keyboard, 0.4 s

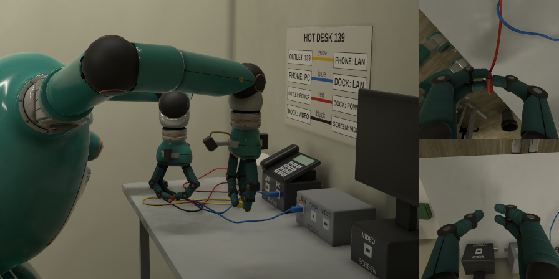R 68 317 1165, -1 100 0, -30 0 95, 19, tips 0 -18 145, 12 17 147, -12 17 147. L -85 389 1432, -1 100 -1, 92 0 -38, 4, tips 0 12 128, 12 -9 130, -12 -10 130. Base. Camera 471, 0 17 99, 100 0 0

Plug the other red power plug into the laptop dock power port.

L> x4 B 3 -12 0.0
